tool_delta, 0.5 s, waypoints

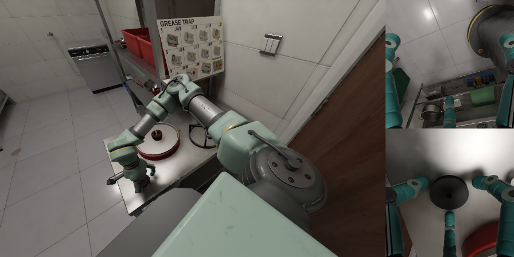R -228 584 253, 0 100 0, -18 0 98, 72, tips 0 -44 147, 39 22 146, -38 22 146. L -502 328 -62, 0 100 0, 69 0 73, 142, tips 0 82 147, 71 -41 147, -71 -41 147. Base. Head -47 45. Camera 598, 0 70 71, 100 0 0

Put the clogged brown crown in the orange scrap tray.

R493520443500500500501t500499500i500501500m500501500 L500500500500500500500 B500500500 E500500
